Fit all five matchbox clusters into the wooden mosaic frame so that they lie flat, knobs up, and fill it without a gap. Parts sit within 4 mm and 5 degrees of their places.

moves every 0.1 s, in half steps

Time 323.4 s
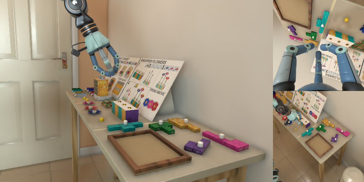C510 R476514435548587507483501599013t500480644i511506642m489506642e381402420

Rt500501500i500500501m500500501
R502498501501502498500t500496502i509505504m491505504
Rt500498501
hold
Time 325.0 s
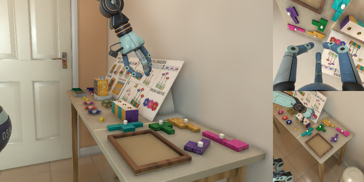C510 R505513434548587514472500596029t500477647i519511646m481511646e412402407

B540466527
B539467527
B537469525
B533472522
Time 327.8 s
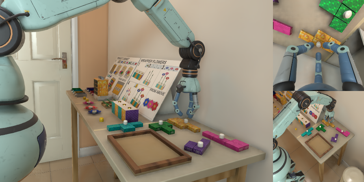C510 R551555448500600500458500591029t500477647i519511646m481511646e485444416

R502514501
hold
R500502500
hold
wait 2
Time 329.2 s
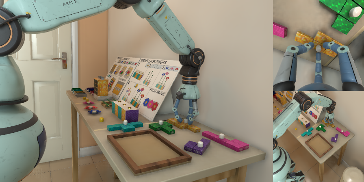C510 R551561448500600500458500591029t500477647i519511646m481511646e487448417

hold
Rt500506500i495497500m505497500
Rt500506498i495497498m505497498
R500498500t500513495i484491492m516491492
Rt500512495i485491492m515491492
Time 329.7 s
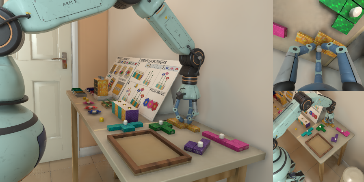C510 R551561448500600500458500591015t500484645i513508644m487508644e487448417

Rt500509496i487493493m513493493
Rt500509496
Ri488493493m512493493
Rt500510495i487493493m513493493
Rt500511495i486492492m514492492
Rt500512494i485492491m515491491
Rt500512493i484491490m516491490
R500498500t500513493i483491489m517490489
R500494500t500514492i482490488m518490488
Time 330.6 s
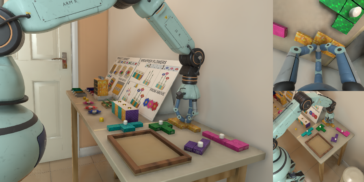C510 R551561448500600500458500591010t500487644i511506644m489506644e487448417

R500478500
R497462495t500515491i480489487m519489487
R481450476t500516491i480488486m520488486
R465448455t500517490i479488485m521488485
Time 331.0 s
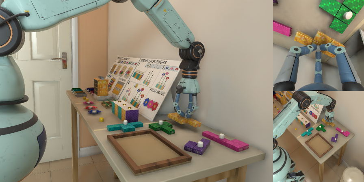C510 R549554446500600500458500591010t500487644i511506644m489506644e484442415

R450462435i478488484m522487484
R439484423
R435494416
R435498416
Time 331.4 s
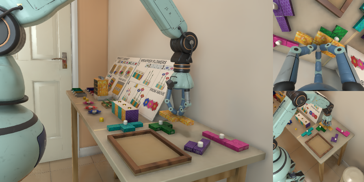C510 R537549430501600501458500591009t500487644i511506644m489506643e477427407

R436500415
R437500416
R438502419
R441508424t500518489i478487484m523487484
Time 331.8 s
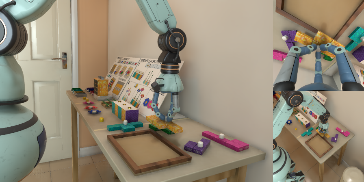C510 R523549412501600501458500591009t500487644i511506643m489506643e471418399

R455518444
R473526464
R487522484
R495512496t500513493i482491487
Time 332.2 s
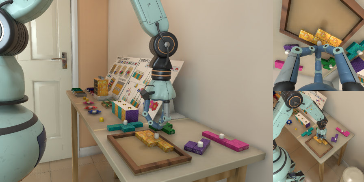C510 R517553403500600501458499591000t500492641i506502640m495502641e470417395

R500506500t500494505i505504506m495504506
hold
Rt500497504i504503505m496503505
Rt500503499i496498498m504498498
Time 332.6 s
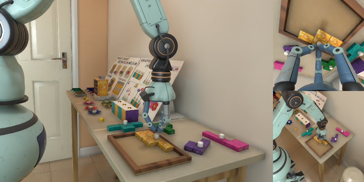C510 R517554403500600500458500591007t500487646i510505646m491505646e471418396

Rt500500501i500501501m500500501
Rt500503498i495497497m505497497
Rt500498502i502502502m498501502
Rt500490501i510506501m490506501
Rt500487502i512508502m487508502
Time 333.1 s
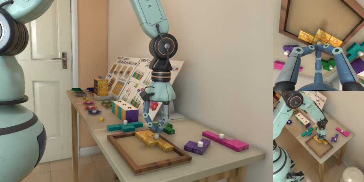C510 R517554403500600500458500591007t500487646i509505646m491505646e471418396

R497502500t500490500
hold
R497504500m498501500
R499504502i501500500
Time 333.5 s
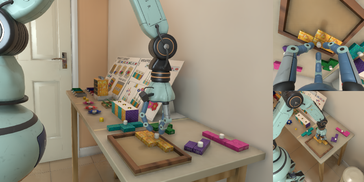C510 R516554403500600500458500591029t500477646i519512647m480511647e471418396

R499508502
R500512500
R500516500
R500518500
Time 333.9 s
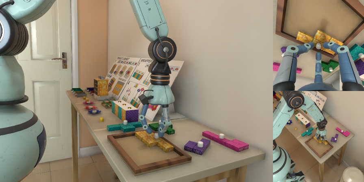C510 R516557404500600500458500591029t500477646i519511647m480511647e473419396

R500518500
R500514500
R500510500
hold
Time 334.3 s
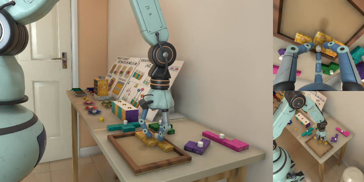C510 R516560404500600500458500591029t500477646i519511647m480511647e475421396

hold
R500500500t500502500i498499500m503499500
R500498500t500509500i493496500m508495500
Rt500509497i488493495m512493495
Rt500518491i477487486m523487485
